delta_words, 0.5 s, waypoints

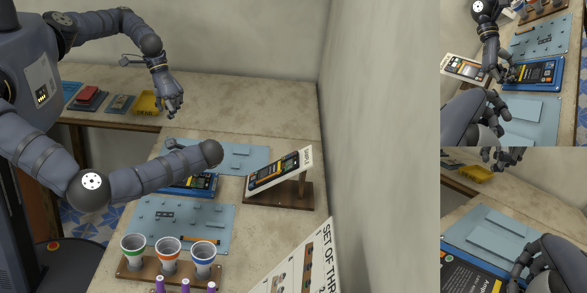R -44 811 1099, -21 95 22, 17 -19 97, 0, tips 17 35 106, 19 56 108, 7 44 64, -10 41 58, -22 41 52. L -149 723 1265, 0 100 0, -57 0 82, 23, tips 16 -20 107, 17 -73 108, 6 -43 74, -10 -40 66, -22 -39 59. Base. Camera 1644, 2 55 84, 100 -3 0

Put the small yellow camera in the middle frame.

R right 1 down 10 near 1 tipaway 2 cw 2t500504498i501496498m500500500r500500500l501499501 L right 0 open 1t500500500i500500499m500500500r500500500l501500499 B500500500
